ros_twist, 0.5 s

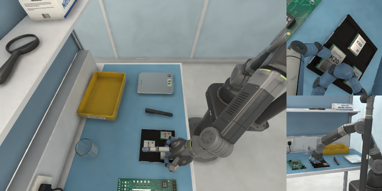R 426 381 923, 56 2 -83, 0 -100 -2, 29, tips 0 -20 134, 115 0 129, 0 25 132, 20 0 94. Camera 467 516 1582, 10 -56 -82, -99 -7 -7

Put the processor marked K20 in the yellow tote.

twist: {linear: {x: 0.085, y: -0.094, z: 0.122}, angular: {x: -0.04, y: -0.21, z: -0.16}}
gripper: {position: 0.014}
thumb: {thumb_x: 0.000, thumb_y: 0.000, thumb_z: 0.000}
index: {index_x: 0.000, index_y: 0.000, index_z: 0.000}
middle: {middle_x: 0.000, middle_y: 0.000, middle_z: 0.000}
ring: {ring_x: 0.000, ring_y: 0.000, ring_z: 0.000}
